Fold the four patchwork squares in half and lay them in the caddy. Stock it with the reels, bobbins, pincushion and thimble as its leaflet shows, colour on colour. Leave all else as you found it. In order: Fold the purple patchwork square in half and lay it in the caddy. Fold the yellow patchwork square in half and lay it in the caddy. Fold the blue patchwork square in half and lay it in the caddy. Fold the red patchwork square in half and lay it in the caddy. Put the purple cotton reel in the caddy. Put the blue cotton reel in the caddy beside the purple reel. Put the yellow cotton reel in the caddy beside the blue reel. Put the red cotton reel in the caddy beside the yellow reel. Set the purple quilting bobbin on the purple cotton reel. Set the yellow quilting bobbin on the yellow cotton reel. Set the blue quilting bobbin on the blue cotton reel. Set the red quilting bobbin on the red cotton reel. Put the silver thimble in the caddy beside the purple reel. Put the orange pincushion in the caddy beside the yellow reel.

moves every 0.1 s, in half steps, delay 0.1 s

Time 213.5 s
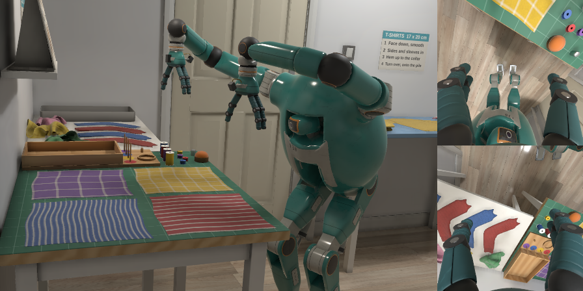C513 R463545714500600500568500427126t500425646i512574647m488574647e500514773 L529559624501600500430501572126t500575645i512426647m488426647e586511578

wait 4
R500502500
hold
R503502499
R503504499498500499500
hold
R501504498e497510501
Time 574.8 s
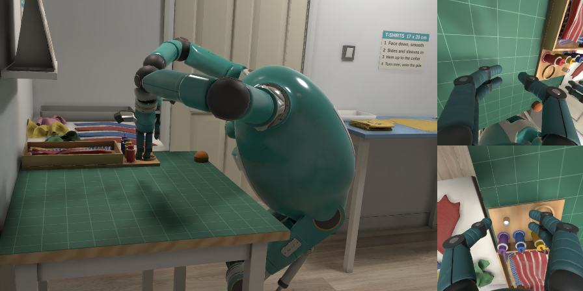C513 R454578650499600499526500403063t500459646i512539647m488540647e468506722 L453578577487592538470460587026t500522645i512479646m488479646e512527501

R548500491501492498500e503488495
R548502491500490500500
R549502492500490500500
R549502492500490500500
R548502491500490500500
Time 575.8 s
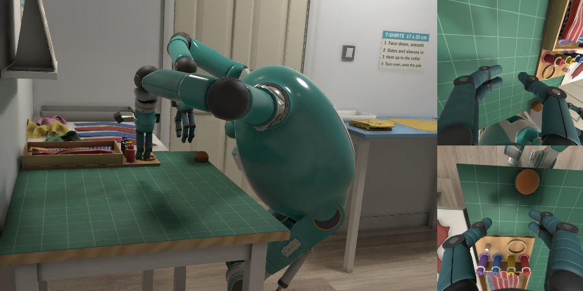C513 R481579645500600500543500410063t500459646i512539647m488540647e468501717 L453577577487592538470460587026t500522645i512479646m488479646e512527501

R545506492500494500500e498490478
R545508492500494500500
R540512492501494498500
R535518493
R527518496498498499500
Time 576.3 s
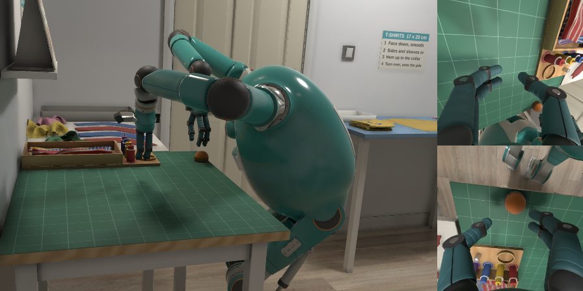C513 R492582643500600500547500412063t500459646i512539647m488540647e466500710 L453578577487592538470460587026t500522645i512479646m488479646e512527501

R520514497
R513516498500498500500
R504522500
R500530500
R500540500
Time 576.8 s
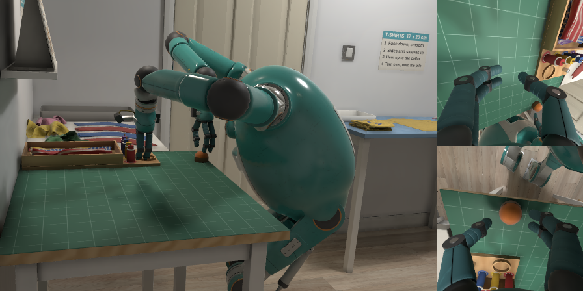C513 R495588643500600499548500412063t500459646i512539647m488540647e464503706 L453578577487592538470460587026t500522645i512479646m488479646e512527501

R500538500
R500526500
R500514500
R500508500
R500504500
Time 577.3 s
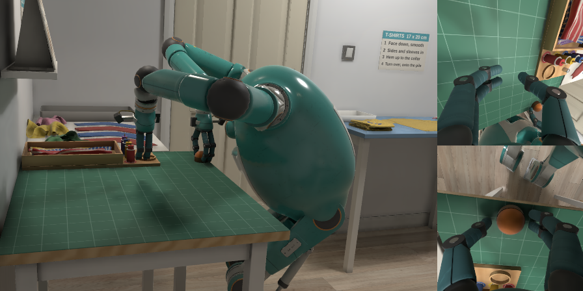C513 R495594643500600500548500412063t500459646i512539647m488540647e462507704 L453578577487592538470460587026t500522645i512479646m488479646e512527501

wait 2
Rt500505500i500495500m500495500
hold
Rt500505500i500495500m500495500
Rt500505500i500495500m500495500
Rt500505500i500494500m500495500
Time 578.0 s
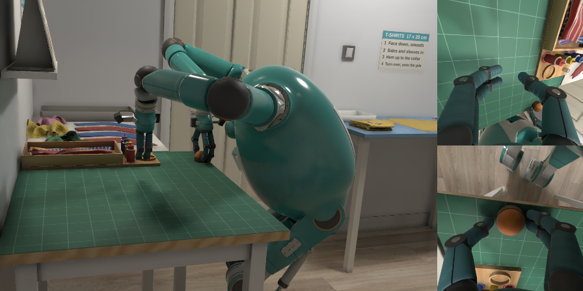C513 R495594643500600500548500412053t500464646i512535647m488535647e462507704 L453578577487592538470460587026t500522645i512479646m488479646e512527501

Rt500505500i500494500m500495500
Rt500506500i500494500m500495500
Rt500501500i500499500m500495500
Rt500502499i500498499m500499500
Rt500506498i500495498m500497499
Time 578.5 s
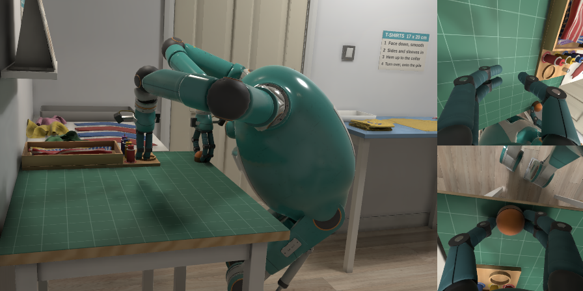C513 R495594643500600499548500412045t500468646i512530647m488530647e462507704 L453578577487592538470460587026t500522645i512479646m488479646e512527501

Rt500510498i500493498m500495499
Rt500510498i500492499m500494499
Ri500492499
Rm500493499
Ri500492498
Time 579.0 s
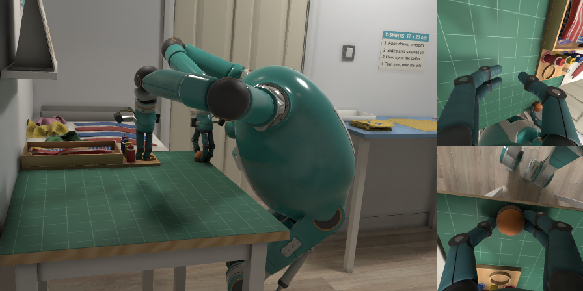C513 R495594643500600499548500412043t500470645i512530647m488530647e462507704 L453578577487592538470460587026t500522645i512479646m488479646e512527501

hold
hold
R500492500e504490500
R500482500e508484502
R496476498e510480507
R490472497
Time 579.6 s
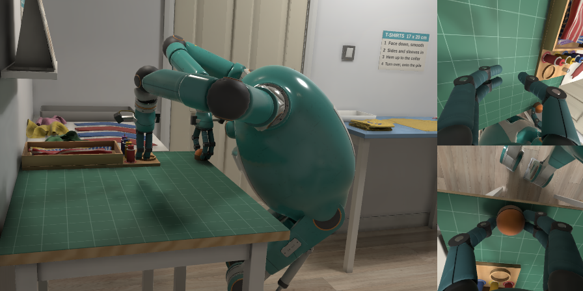C513 R495591643500600499548500412043t500470645i512529647m488529647e463504705 L453578577487592538470460587026t500522645i512479646m488479646e512527501

R474472493
R458474489
R449480485
R449488485
R450492488
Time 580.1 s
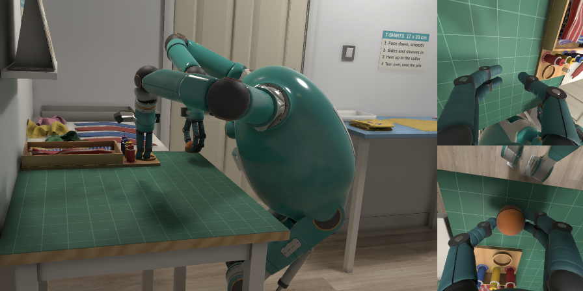C513 R484585639500600500548500412043t500470645i512529647m488529647e464504708 L453578577487592538470460587026t500522645i512479646m488479646e512527501

R451492486
R449492485e498502495
R449494485e497502496
R451496486e497506494
R449496485e496506491
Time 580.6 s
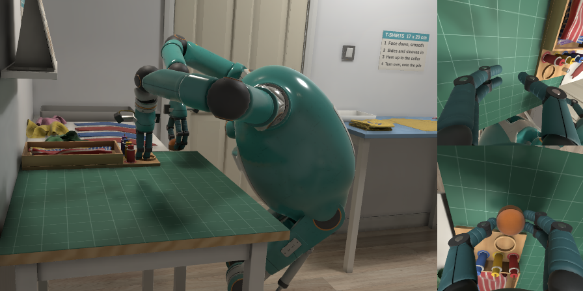C513 R470583635500600500548499412043t500470645i512529647m488529647e463505708 L453578577487592538470460587026t500522645i512479646m488479646e512527501

R449496485
R451498486
R451502486
R451502486
R455504488
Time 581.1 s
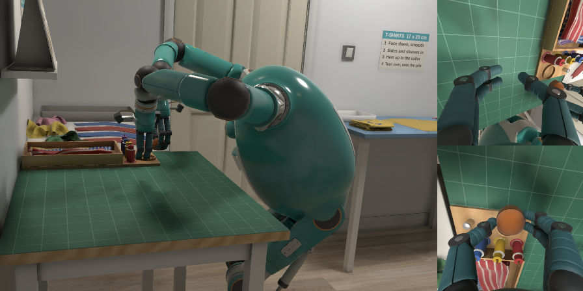C513 R456583631500600500548500412043t500470645i512529647m488529647e462508704 L453578577487592538470460587026t500522645i512479646m488479646e512527501

R461506489
R471506491
R480504494
R490502497
hold
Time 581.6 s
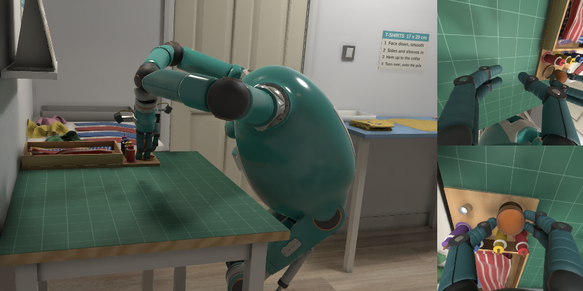C513 R449584629500600500548500412043t500470645i512529647m488529647e461511702 L453578577487592538470460587026t500522645i512479646m488479646e512527501

hold
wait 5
R500502500
R500508500e501496498
R500512500
R500512500
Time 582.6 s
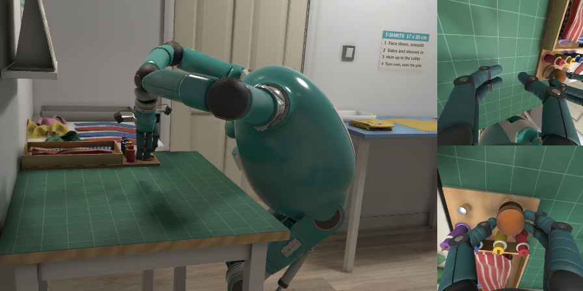C513 R449586629500600500548500412043t500470645i512529647m488529647e461511702 L453577577487592538470460587026t500522645i512479646m488479646e512527501

R500514500
R500514500
R500512500
R500510500
R500510500
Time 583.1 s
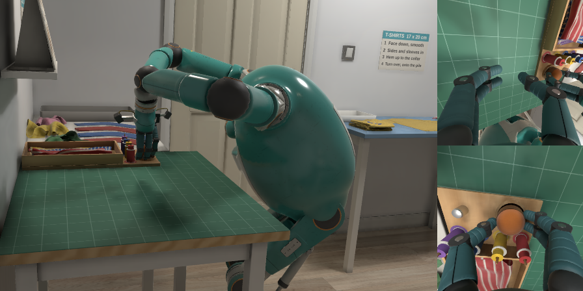C513 R449589629500600500548500412043t500470645i512529647m488529647e460513701 L453578577487592538470460587026t500522645i512479646m488479646e512527501

R500508500
R501506498
R501506498
hold
hold
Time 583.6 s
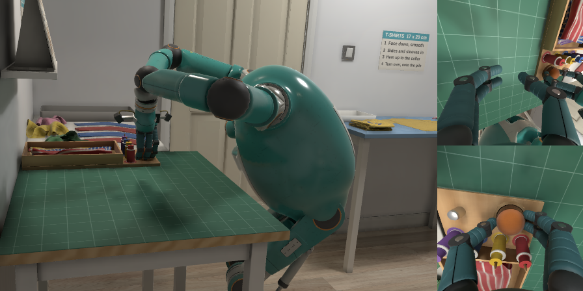C513 R449591629500600499548500413043t500470646i512529647m488529647e460514701 L453578577487592538470460587026t500522645i512479646m488479646e512527501

Rt500505499i500496499m500497499 Lt500509500i500491500m500491500
R499500502t500501500i500500501m500500501 Lt500517500i500483500m500483500
Rt500499500i500502500m500502500 Lt500524500i500476500m500476500
R500498500t500497500i500503500m500503500 Lt500526500i500474500m500473500
Rt500496500i500504500m500504500 Lt500528500i500473500m500473500
R501496498t500492500i500507500m500507500 Lt500527500i500473500m500472500
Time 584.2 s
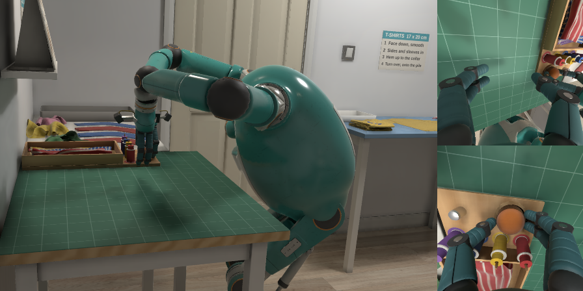C513 R449591629500600499548500412049t500466646i512532647m488532647e460514701 L453578577487592538470460587090t500555646i512447647m488447647e512527501

R500496500t500485500i500515500m500515500 L500498500t500518500i500480499m500480499
R500494500t500479500i500521500m500521500 L500496500i500487499m500488499
R500486500t500475500i500525500m500526500 L501494498t500506499
R500478500t500474499i500526499m500526499 L503492499t500504499i500498500m500498500
R500472500t500480499i500520499m500520499 L503490499t500502499
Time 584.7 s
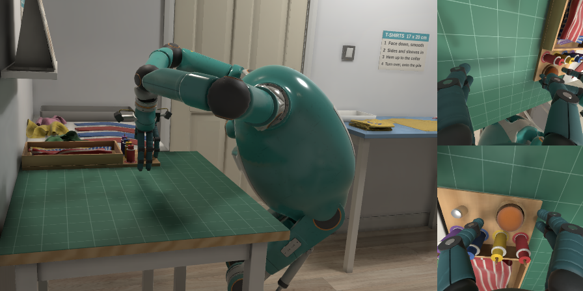C513 R449587629500600499548500412108t500436646i512562648m488562648e460512702 L453576577487592538470460587126t500575645i512426646m488426646e512526501

R500468500t500490500 L503488499
R500466500t500496500i500505500 L505486498
R499468502m500501500e507480499 L505486498
R499468502e509476500 L506486497
R500468500e508480502 L506486497
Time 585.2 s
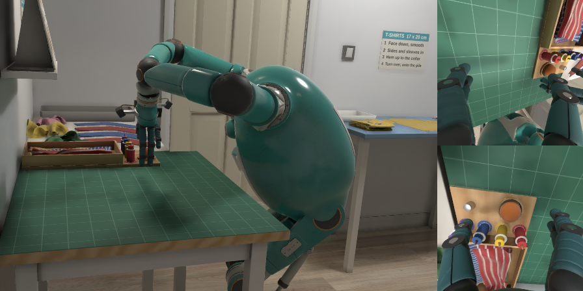C513 R449579629500600500548500412126t500425646i512574647m488574646e462507702 L454573576487592538470460587126t500575645i512426647m488426647e514524501

R504466502e506486505 L506486497
R504468505e506486505 L508486497
R505470507 L509484496498500499500
R507468508 L510484494
R506468510 L512484495496500498500
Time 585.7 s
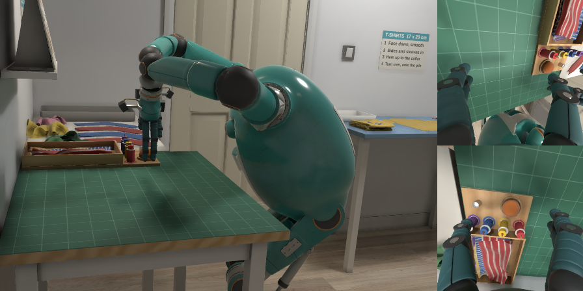C513 R451569631500600499548500412126t500425646i512574647m488574647e464503704 L456568575487592537470461587126t500575645i512426647m488426647e517520501

R508470511 L512484495
R508470511 L512484495498502499500
R506470510 L512484495498500499500
R506470510 L513484493498500499500
R507472513501502498500 L513486493498500499500
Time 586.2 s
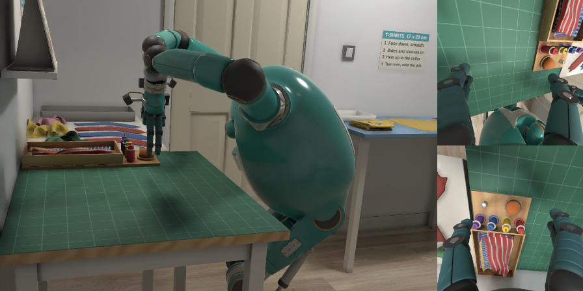C513 R452561634500600499548500412126t500425646i512574647m488574647e466499708 L460564574488593535470463588126t500575645i512426647m488426647e520515501

R507472513500504500500 L511486492496500500500
R506472514500504500500e513482514 L512484490
R505472516500504500500e515480515 L514484491498500499500
R507472517500504500500 L515484492
R508474515500504500500 L514486491498500499500
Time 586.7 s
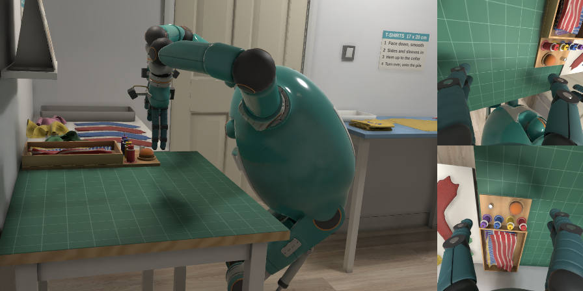C513 R454553638500600499545499411126t500425646i512574647m488574647e469495712 L464560571489594533470465589126t500575645i512426647m488426647e526510502

R504480513500506500500 L511488492
R501486512 L508492493
R503490508 L505496496
R503494504 L504498497
hold
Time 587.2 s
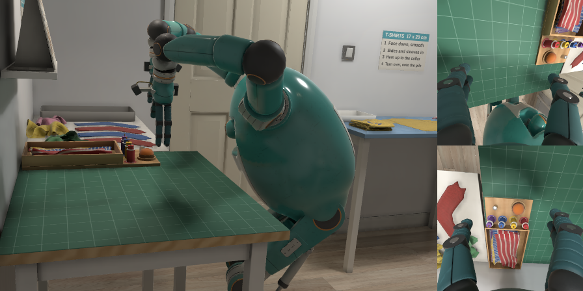C513 R455549640500600499543499410126t500425646i512574647m488574647e471494714 L466558570489594532469466589126t500575645i512426647m488426647e530506503

hold
hold
hold
hold
hold
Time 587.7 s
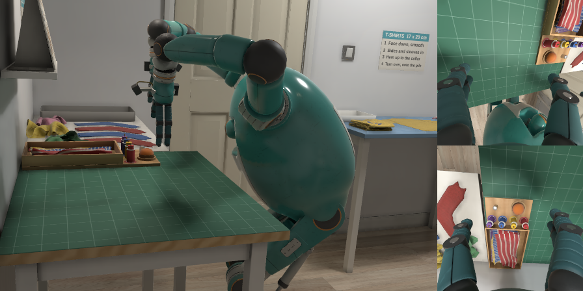C513 R455549640500600499543499410126t500425646i512574647m488574647e471494714 L466558570489594532469466589126t500575645i512426647m488426647e530506503

hold
hold
hold
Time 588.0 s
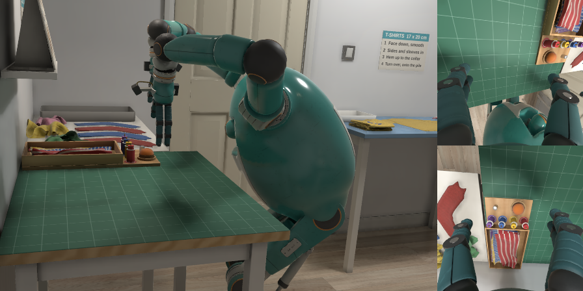C513 R455549640500600499543499410126t500425646i512574647m488574647e471494714 L466558570489594532469466589126t500575645i512426647m488426647e530506503

hold
hold
hold
hold
hold
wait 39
done
